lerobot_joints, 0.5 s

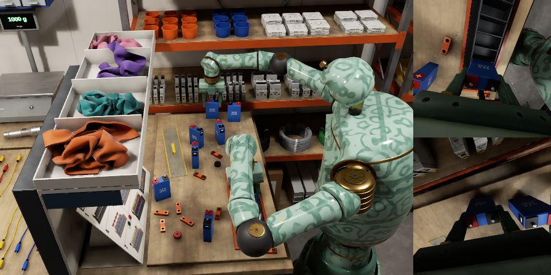R joints 109 36 -111 45 -105 101 -127, 638 -398 93, 0 0 -100, -98 -22 0, 58. L joints 93 46 -73 124 145 -127 52, 380 168 128, -13 -4 -99, -94 -30 14, 58. Torso joints 276. Base. Camera 266 1084 1077, 21 -77 -61, -97 -25 -2
{"right_j1.pos": 108.6, "right_j2.pos": 36.2, "right_j3.pos": -110.9, "right_j4.pos": 45.3, "right_j5.pos": -105.3, "right_j6.pos": 101.1, "right_j7.pos": -126.8, "right_grip.pos": 53, "left_j1.pos": 92.6, "left_j2.pos": 45.7, "left_j3.pos": -73.3, "left_j4.pos": 124.3, "left_j5.pos": 145.1, "left_j6.pos": -127.0, "left_j7.pos": 52.3, "left_grip.pos": 53, "t1.pos": 276.1, "forward.pos": 0.0, "left.pos": 0.0, "turn_left.pos": 0.0}

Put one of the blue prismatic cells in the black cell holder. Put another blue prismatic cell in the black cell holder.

{"right_j1.pos": 108.7, "right_j2.pos": 36.2, "right_j3.pos": -110.9, "right_j4.pos": 45.3, "right_j5.pos": -105.4, "right_j6.pos": 101.2, "right_j7.pos": -126.8, "right_grip.pos": 43, "left_j1.pos": 87.5, "left_j2.pos": 45.5, "left_j3.pos": -73.3, "left_j4.pos": 131.9, "left_j5.pos": 134.0, "left_j6.pos": -127.0, "left_j7.pos": 57.7, "left_grip.pos": 43, "t1.pos": 276.2, "forward.pos": 0.1, "left.pos": 0.1, "turn_left.pos": 0.0}
